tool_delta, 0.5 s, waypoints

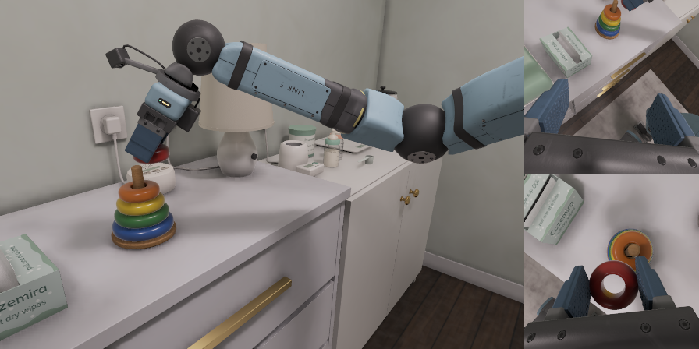R -186 143 532, -54 84 -3, -5 0 100, 55. L -230 32 164, 6 57 82, 99 -12 1, 94. Camera 1195, 0 34 94, 100 0 0

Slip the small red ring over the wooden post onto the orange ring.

R500513499499500502498 L500500500
